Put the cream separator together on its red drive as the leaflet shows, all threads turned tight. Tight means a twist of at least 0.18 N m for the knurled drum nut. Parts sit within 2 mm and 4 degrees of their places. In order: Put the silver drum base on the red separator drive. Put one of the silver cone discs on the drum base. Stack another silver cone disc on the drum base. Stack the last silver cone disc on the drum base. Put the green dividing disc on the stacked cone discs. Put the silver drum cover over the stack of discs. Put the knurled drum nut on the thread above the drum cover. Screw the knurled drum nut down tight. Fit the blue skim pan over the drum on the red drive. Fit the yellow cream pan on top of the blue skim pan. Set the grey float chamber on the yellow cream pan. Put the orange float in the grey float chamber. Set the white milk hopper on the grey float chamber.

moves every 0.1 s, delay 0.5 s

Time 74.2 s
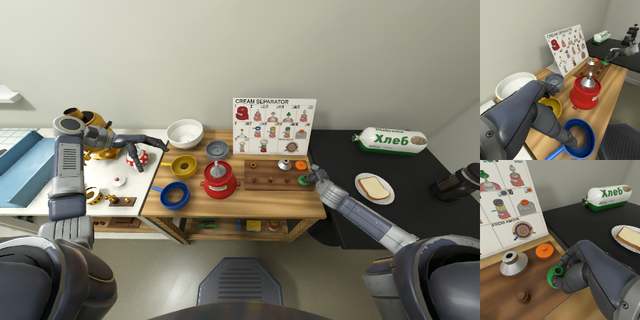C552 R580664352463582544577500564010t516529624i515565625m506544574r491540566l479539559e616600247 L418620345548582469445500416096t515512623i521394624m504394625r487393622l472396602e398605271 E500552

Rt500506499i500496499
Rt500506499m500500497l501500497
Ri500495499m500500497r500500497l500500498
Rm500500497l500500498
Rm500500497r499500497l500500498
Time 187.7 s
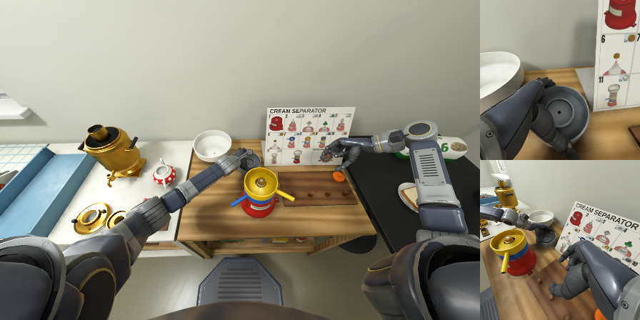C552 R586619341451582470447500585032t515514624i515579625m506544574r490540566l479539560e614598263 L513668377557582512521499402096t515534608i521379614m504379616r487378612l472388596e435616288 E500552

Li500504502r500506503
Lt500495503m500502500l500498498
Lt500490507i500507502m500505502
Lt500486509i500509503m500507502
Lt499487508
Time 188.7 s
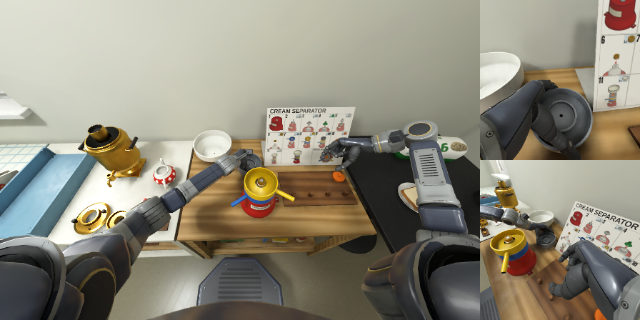C552 R586619342451582470447500585032t515514624i515579625m506544574r490540566l479539560e614598263 L513668377557582511521499402096t518530613i521388620m504387621r487390620l472396602e435616288 E500552

L499494499t494496501i499517506r500506502
L499482499t493497501i499516506
L500466499e492493506
L500454498501501500500t495498500i499519506m501513503r501507502e489490509
L499448497e490489510
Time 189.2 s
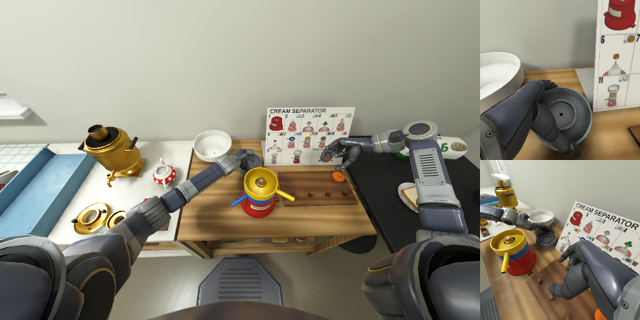C552 R586619342451582470448500585032t515514624i515579625m506544574r490540566l479539560e614598263 L513668377557582512521500402096t519524617i522385619m504385622r488389620l472395602e435616288 E500552

L500446495500501500500e492488511
L501447490t496497500i498516505r501507502e493488510
L502448485e494488509
L503451479500501499500i498517505r501507502e494490507
L505457470500503499500e495494504
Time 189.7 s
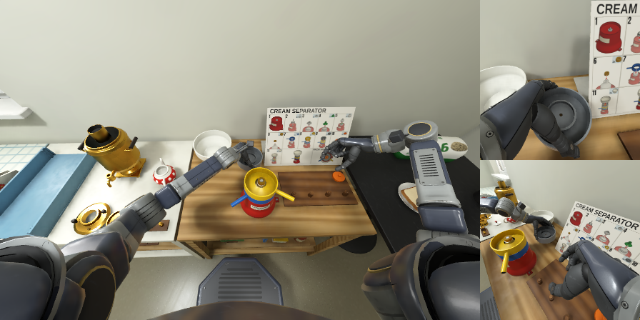C552 R586619341451582470447500585032t515514624i515579625m506544574r490540566l479539560e614598263 L513652377556582512520500402096t517525617i522386620m504386622r487390620l472395602e432614290 E500552

L506466462e496499500
L507476455500503499500e497504495
L508487450500503499500e499510489
L509496447500503500500t497497501r501508502e501514486
L509500447500503500500e502514485
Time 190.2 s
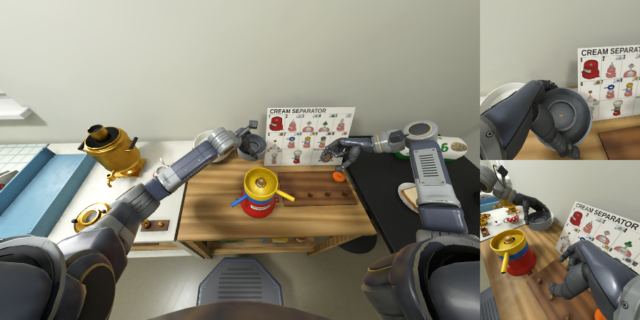C552 R586619341451582470447500585032t515514624i515579625m506544574r490540566l479539560e614598263 L514625369557581511519500402096t517526615i521386620m504387622r487390621l472395602e428608294 E500552

L509501448500503499500e503514485
L507503458500502499500i499518505e503512486
L505508472500502500500e502510487
L502509485e500507490
L500505494e499504496
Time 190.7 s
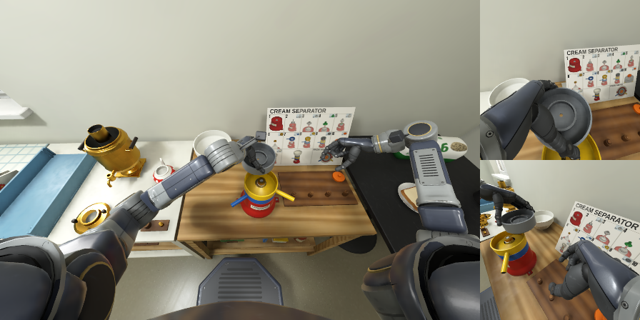C552 R586619341451582470447500585032t515514624i515579625m506544574r490540566l479539560e614598263 L519616343558581509514501401096t517526615i521387620m504387622r487391621l472395602e427612290 E500552

hold
hold
hold
hold
hold
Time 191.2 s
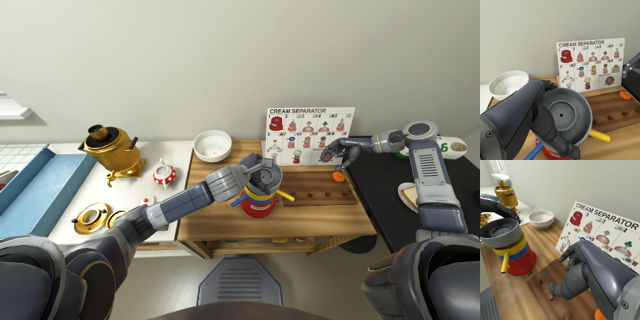C552 R586619342451582470448500585032t515514624i515579625m506544574r490540566l479539560e614598263 L522619328559581507511501401096t518526615i522387620m504387622r487391621l472395602e428618283 E500552

hold
L499500499
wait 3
L499500500
L497502501t496496501i499516505m502510502
L496503501
L497504500
L499504499i499517506
L499504499
